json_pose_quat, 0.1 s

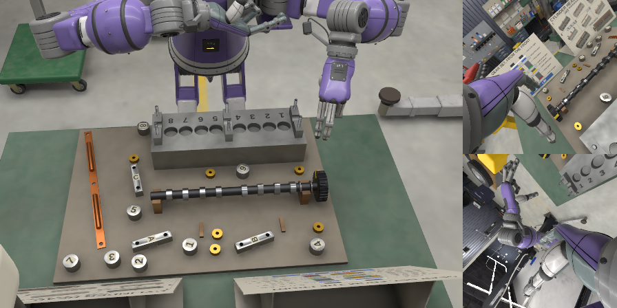R 359 115 454, -21 83 52, -4 53 -85, 96, tips 15 -12 123, 23 106 124, 6 106 125, -10 40 66. L 520 233 252, 0 0 -100, -97 25 0, 96, tips 15 12 123, 23 -106 124, 6 -106 125, -10 -40 66. Base. Camera 1260 -48 1001, -65 6 -76, 8 100 1
{"right": {"position": [0.359, 0.115, 0.454], "rotation": [0.870, -0.481, -0.085, 0.069], "gripper": 0.096, "thumb": [0.015, -0.012, 0.123], "index": [0.023, 0.106, 0.124], "middle": [0.006, 0.106, 0.125], "ring": [-0.010, 0.040, 0.066]}, "left": {"position": [0.520, 0.233, 0.252], "rotation": [0.002, 0.611, -0.792, 0.002], "gripper": 0.096, "thumb": [0.015, 0.012, 0.123], "index": [0.023, -0.106, 0.124], "middle": [0.006, -0.106, 0.125], "ring": [-0.010, -0.040, 0.066]}, "base": [0.000, 0.000, 0.000]}

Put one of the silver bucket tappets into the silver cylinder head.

{"right": {"position": [0.446, 0.071, 0.483], "rotation": [0.915, -0.330, 0.211, 0.093], "ring": [-0.010, 0.041, 0.066]}, "left": {"position": [0.520, 0.233, 0.251], "rotation": [0.002, 0.611, -0.792, 0.001]}}
